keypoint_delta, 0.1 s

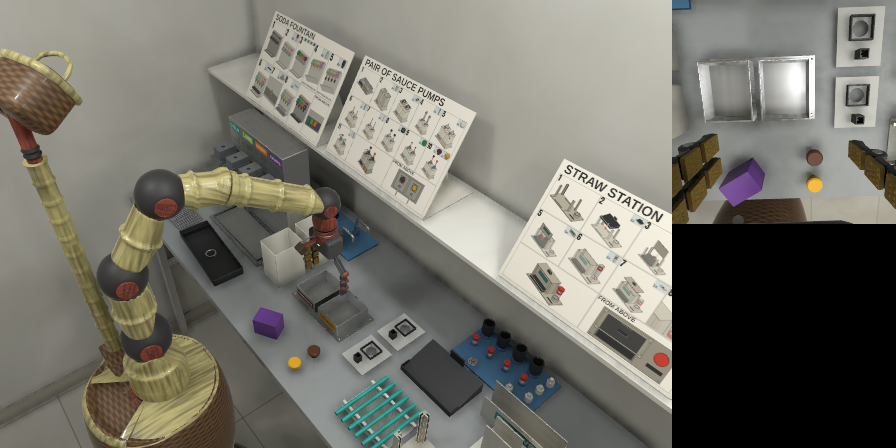R -44 1193 1139, 0 100 0, 62 0 -79, 132. Base. Camera 1398, -1 65 76, 100 2 0

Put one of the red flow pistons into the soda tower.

R516506494511500495496500514 B500500500
